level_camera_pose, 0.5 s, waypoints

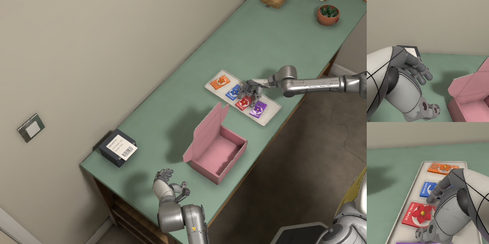R 259 1479 1100, -44 78 -45, -68 4 73, 34, tips 13 16 134, 16 85 135, 7 47 80, -11 44 72. L -57 1282 604, 45 67 59, 80 0 -60, 48, tips 13 -19 134, 25 -83 135, 6 -83 135, -11 -84 131. Base. Camera 1500, -2 83 55, 100 3 0
R565870525456578455432504573034t500500500i500500500m500500500r500500500 L486820401545567559580500440048t500500500i500500500m500500500r500500500 B500500500

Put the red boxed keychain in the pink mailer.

R564862523456578455432504573015t501509500i500490500m500500498r500500498
